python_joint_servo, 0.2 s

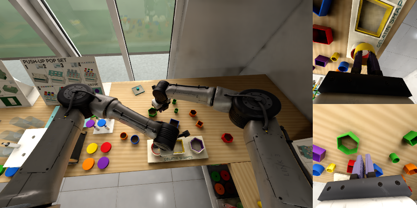R joints 91 9 -110 80 95 -71 29, 554 11 70, 0 0 -100, 65 -76 0, 8. L joints 87 14 -102 122 80 -81 35, 331 -19 91, 0 0 -100, -96 -27 0, 16. Torso joints 311. Base. Camera 229 7 627, 54 5 -84, 10 -100 0
right.servo_j([1.593, 0.165, -1.917, 1.390, 1.654, -1.236, 0.503])
right.gripper.move(0.008)
left.servo_j([1.511, 0.239, -1.782, 2.133, 1.401, -1.411, 0.613])
left.gripper.move(0.016)
torso.move(0.311)
base.move(0.000, 0.000, 0.000)

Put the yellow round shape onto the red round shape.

right.gripper.move(0.009)
left.gripper.move(0.019)
base.move(0.000, 0.000, 0.010)
